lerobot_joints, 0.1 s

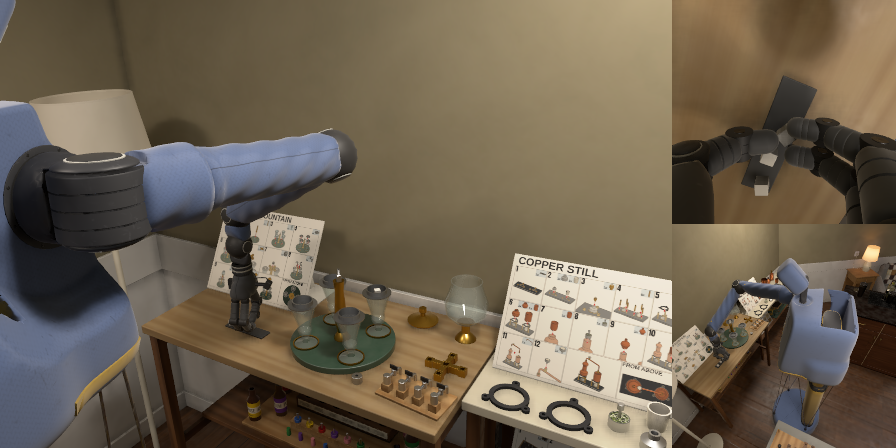R joints 86 19 -117 91 -62 -5 -22, 741 -37 22, 0 -1 -100, -100 -8 0, 6, tips 0 -17 159, 15 12 160, -15 12 161. Torso joints 904. Base. Camera -539 -864 891, 87 36 -35, 36 -93 -6
{"j1.pos": 85.6, "j2.pos": 18.8, "j3.pos": -117.4, "j4.pos": 91.2, "j5.pos": -61.6, "j6.pos": -5.0, "j7.pos": -22.5, "grip.pos": 4, "thumb_x.pos": 0.0, "thumb_y.pos": -16.9, "thumb_z.pos": 159.0, "index_x.pos": 15.2, "index_y.pos": 11.8, "index_z.pos": 160.5, "middle_x.pos": -15.2, "middle_y.pos": 11.8, "middle_z.pos": 160.5, "t1.pos": 903.7, "forward.pos": 0.0, "left.pos": 0.0, "turn_left.pos": 0.0}

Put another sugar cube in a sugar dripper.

{"j1.pos": 87.0, "j2.pos": 19.9, "j3.pos": -116.6, "j4.pos": 93.3, "j5.pos": -62.9, "j6.pos": -4.6, "j7.pos": -21.4, "grip.pos": 0, "thumb_x.pos": 0.0, "thumb_y.pos": -12.3, "thumb_z.pos": 156.4, "index_x.pos": 15.2, "index_y.pos": 8.7, "index_z.pos": 158.7, "middle_x.pos": -15.2, "middle_y.pos": 8.7, "middle_z.pos": 158.7, "t1.pos": 903.9, "forward.pos": 0.0, "left.pos": 0.0, "turn_left.pos": 0.0}
